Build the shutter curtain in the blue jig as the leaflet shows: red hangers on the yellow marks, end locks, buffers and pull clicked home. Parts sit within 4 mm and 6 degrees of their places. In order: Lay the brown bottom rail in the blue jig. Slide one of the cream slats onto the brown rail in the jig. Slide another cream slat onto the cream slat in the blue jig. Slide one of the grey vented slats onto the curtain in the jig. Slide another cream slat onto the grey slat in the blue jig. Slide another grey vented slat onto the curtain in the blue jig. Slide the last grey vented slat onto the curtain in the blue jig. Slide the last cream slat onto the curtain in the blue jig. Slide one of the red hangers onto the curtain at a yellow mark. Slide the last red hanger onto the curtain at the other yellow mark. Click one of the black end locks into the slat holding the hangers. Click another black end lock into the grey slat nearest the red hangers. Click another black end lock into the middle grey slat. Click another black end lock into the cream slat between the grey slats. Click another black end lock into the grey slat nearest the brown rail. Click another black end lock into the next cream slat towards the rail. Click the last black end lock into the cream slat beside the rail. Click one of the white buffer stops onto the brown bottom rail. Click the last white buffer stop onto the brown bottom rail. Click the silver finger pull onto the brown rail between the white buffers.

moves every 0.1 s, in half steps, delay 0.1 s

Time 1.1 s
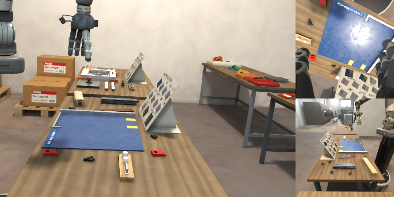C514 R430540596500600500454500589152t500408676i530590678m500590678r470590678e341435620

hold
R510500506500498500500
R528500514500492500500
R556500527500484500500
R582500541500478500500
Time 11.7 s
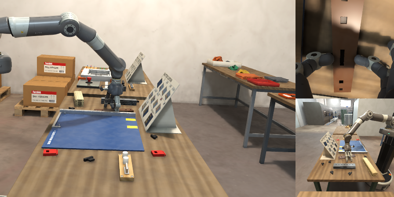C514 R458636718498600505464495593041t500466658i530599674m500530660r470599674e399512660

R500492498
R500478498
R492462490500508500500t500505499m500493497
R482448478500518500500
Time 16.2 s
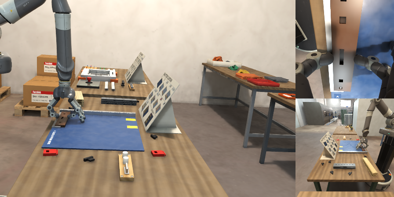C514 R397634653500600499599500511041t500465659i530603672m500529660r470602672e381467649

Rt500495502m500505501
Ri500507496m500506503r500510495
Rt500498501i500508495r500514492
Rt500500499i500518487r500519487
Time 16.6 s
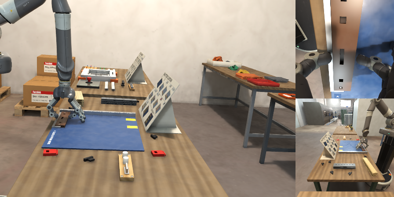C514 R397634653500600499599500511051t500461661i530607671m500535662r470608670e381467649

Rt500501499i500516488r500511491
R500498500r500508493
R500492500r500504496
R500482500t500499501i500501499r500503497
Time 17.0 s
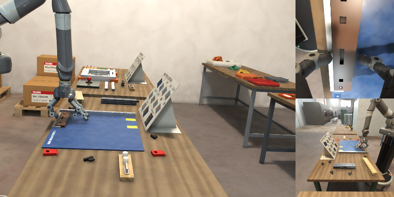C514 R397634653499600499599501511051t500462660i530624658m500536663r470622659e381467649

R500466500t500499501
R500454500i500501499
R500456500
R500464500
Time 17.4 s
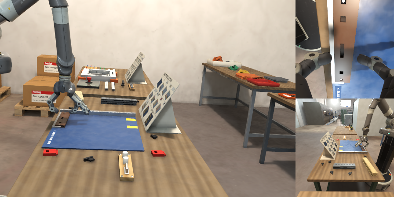C514 R397626653500600499599501511052t500461661i530624657m500536663r470624657e376461647

R500480500
hold
hold
hold
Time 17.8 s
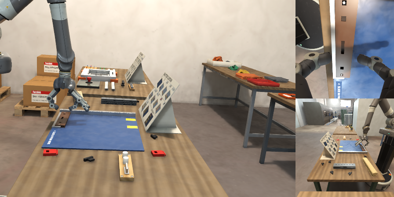C514 R397622653499600499599501511052t500461661i530625657m500536663r470624657e372457646

hold
Rt500494506i500495504m500507506r500496504
Rt500477515i500485511m500524514r500485511
Rt500460516i500474517m500536515r500474517
Rt500457509i500472516m500539509r500472517
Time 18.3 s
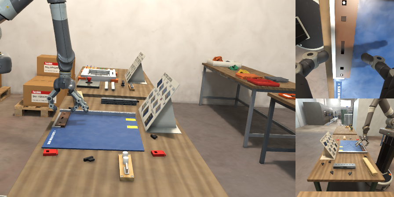C514 R397622653499600499599501511082t500447672i530615665m500553674r470615664e372458646

Rt500471502r500480510
hold
Rt500493498m500508499r500496502
hold
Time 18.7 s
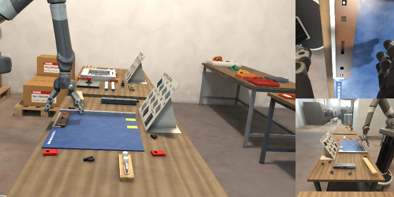C514 R397622653499600499599501511151t500411677i530592677m500586679r470591677e373458646

R500500502500498500500t500501499i500494501m500497499r500494501
R500498512500488500500t500511499i500487500m500489499r500487500
R500494526500476500500t500511500i500488500m500489499
R499490550500456500500t500510499i500489499m500490499r500490499
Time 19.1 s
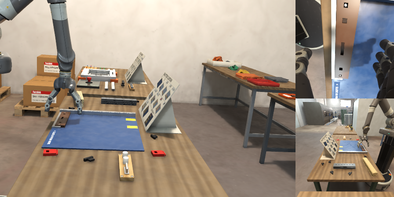C514 R397622654499600499598501518141t500416676i530581678m500581678r470581679e372457646

R497488570500438500500t500507500i500489500m500488500r500489500
R497490588500422500500t500507500i500488500m500488500r500488500
R495492600500410500500t500507500i500488500m500487500r500488500
R495494604500406500500t500507500i500488500m500488500r500488500
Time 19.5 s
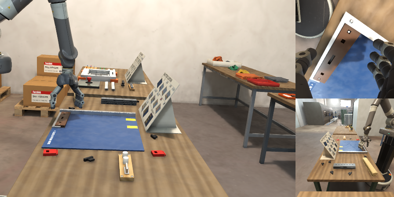C514 R396619672500600499576501565118t500425676i530567678m500567678r470567678e370457652

R497496604500408500500t500508499i500488500m500488500r500488500e510514520
R497496604502408500500t500508499i500488500m500488500r500488500e514518516
R497496602502408500500t500509499i500488500m500488500r500488500e516522518
R497496604500408500500t500510500i500488500m500489500r500488500e518526520
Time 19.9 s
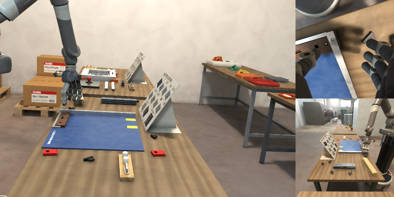C514 R396618695501600499513501599094t500434676i530552678m500552678r470553678e371460658

R497494604500406500500t500511500i500495500m500495500r500495500e522530520
R497494604502406502500t500512500i500496500m500496500r500495500e522532520
R497494604502408502500t500511500e522536524
R495494604502406500500t500501500i500499500m500499500r500499500e522540528
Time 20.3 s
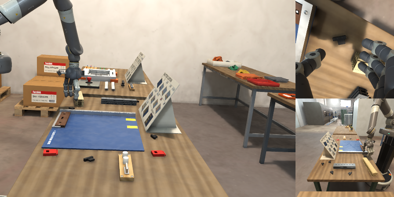C514 R395617718500600500443501582075t500446676i530544678m500544678r470544678e376467663

R497492604500406500500t500502500i500497500m500497500r500497500e520544530
R497492604500408500500t500503500i500499500m500499500r500499500
R497492602502408500500t500505500
R497494590502418500500t500505500
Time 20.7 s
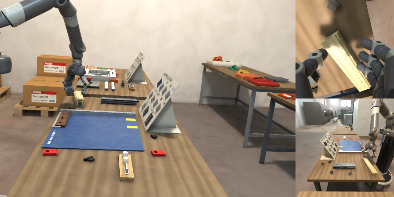C514 R394615742500600499403500523069t500450676i530543678m500542678r470542678e380477670

R497496576502430500500t500501500
R497496556502448498500t500503500i500498500m500498500r500498500
R500496534500468498500t500503500i500499500m500501500r500501500
R498498516500486500500i500499500m500499500r500499500
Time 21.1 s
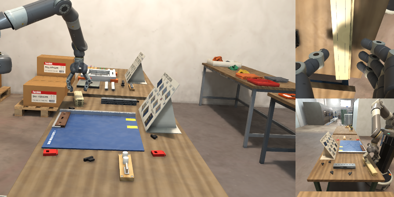C514 R393615757500600500403500475065t500453676i530542678m500542678r470542678e382486678

R500500504i500501500m500501500r500501500
R500500500502500500500
hold
R500502500
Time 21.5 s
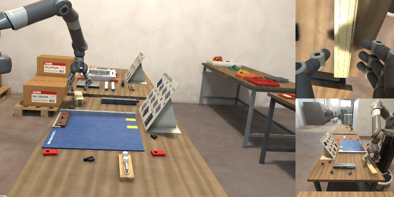C514 R393614758500600500404500471064t500455676i530542678m500542678r470542678e381487679

R504512500500502500500
R506526500
R504538502500502500500
R502542502
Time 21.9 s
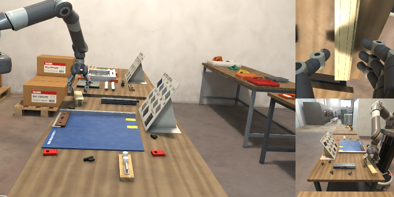C514 R394619758500600500404500472064t500455676i530542678m500542678r470542678e382489680

R500534500
R500522500
R500510500
hold
